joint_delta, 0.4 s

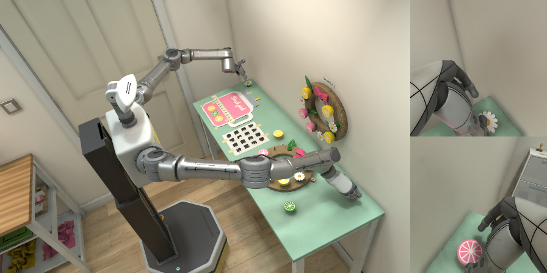R joints 80 57 -104 52 -114 52 -56, 804 -522 55, 43 5 -90, 10 -99 0, 41, tips 12 12 134, 16 90 135, 7 47 80, -11 43 71. L joints 76 61 -88 60 -124 56 -60, 815 481 90, 46 -11 -88, -24 -97 0, 21, tips 15 -24 122, 17 -77 123, 7 -47 80, -11 -43 71. Torso joints 673. Base. Camera 155 -1113 1301, 13 71 -70, 90 -37 -21

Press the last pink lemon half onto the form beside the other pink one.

R500498499501496500506501t500500500i500500500m500500500r500500500 L500500500499500500499499t500499500i500500500m500500500r500500500 B500500500
